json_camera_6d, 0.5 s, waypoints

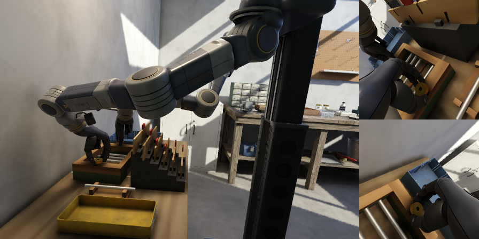R -262 97 859, -7 98 21, -34 -22 91, 23, tips 15 28 125, 23 66 125, 6 65 126, -10 40 65, -21 39 59. L -280 137 664, -6 98 20, -50 15 -85, 23, tips 15 -28 124, 24 -66 126, 6 -65 125, -10 -40 65, -21 -39 58. Base. Camera 369, 7 -98 -21
{"right": {"position": [-0.262, 0.097, 0.859], "rotation": [-0.937, 0.010, -0.349, -0.342, -0.216, 0.915], "gripper": 0.023, "thumb": [0.015, 0.028, 0.125], "index": [0.023, 0.066, 0.125], "middle": [0.006, 0.065, 0.126], "ring": [-0.010, 0.040, 0.065], "little": [-0.021, 0.039, 0.059]}, "left": {"position": [-0.280, 0.137, 0.664], "rotation": [0.864, 0.157, -0.478, -0.499, 0.146, -0.854], "gripper": 0.023, "thumb": [0.015, -0.028, 0.124], "index": [0.024, -0.066, 0.126], "middle": [0.006, -0.065, 0.125], "ring": [-0.010, -0.040, 0.065], "little": [-0.021, -0.039, 0.058]}, "base": [0.000, 0.000, 0.000]}

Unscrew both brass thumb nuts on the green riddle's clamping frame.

{"right": {"position": [-0.263, 0.097, 0.859], "rotation": [-0.442, 0.161, -0.882, -0.895, -0.144, 0.422], "gripper": 0.006, "thumb": [0.016, 0.042, 0.121], "index": [0.022, 0.059, 0.123], "middle": [0.006, 0.056, 0.122], "ring": [-0.010, 0.040, 0.060], "little": [-0.020, 0.039, 0.054]}, "left": {"position": [-0.279, 0.138, 0.663], "rotation": [0.969, 0.011, 0.245, 0.238, 0.208, -0.949], "gripper": 0.008, "thumb": [0.016, -0.040, 0.121], "index": [0.023, -0.058, 0.124], "middle": [0.006, -0.059, 0.123], "ring": [-0.010, -0.040, 0.059], "little": [-0.020, -0.039, 0.054]}, "base": [0.000, 0.000, 0.001]}
